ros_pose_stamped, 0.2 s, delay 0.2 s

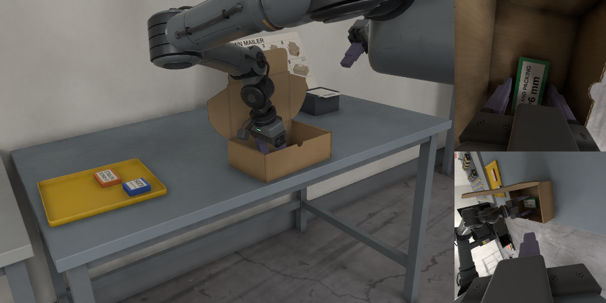R 480 -259 1026, -3 77 -64, 3 -64 -77, 0. L 479 17 803, 5 -26 -96, -100 -5 -4, 70. Base. Camera -378 683 1264, 79 -48 -37, -54 -84 -6
right_pose: {position: {x: 0.4799, y: -0.2586, z: 1.0262}, orientation: {x: -0.906, y: -0.020, z: 0.010, w: 0.423}}
right_gripper: {position: 0.0000}
left_pose: {position: {x: 0.4794, y: 0.0166, z: 0.8034}, orientation: {x: 0.715, y: -0.686, z: 0.109, w: 0.077}}
left_gripper: {position: 0.0700}
base: {forward: 0.0000, left: 0.0000, turn_left: 0.000}

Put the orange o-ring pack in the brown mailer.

right_pose: {position: {x: 0.4800, y: -0.2584, z: 1.0263}, orientation: {x: -0.906, y: -0.020, z: 0.010, w: 0.423}}
right_gripper: {position: 0.0003}
left_pose: {position: {x: 0.4799, y: 0.0317, z: 0.8814}, orientation: {x: 0.729, y: -0.672, z: 0.113, w: 0.074}}
left_gripper: {position: 0.0800}
base: {forward: 0.0000, left: -0.0001, turn_left: 0.000}
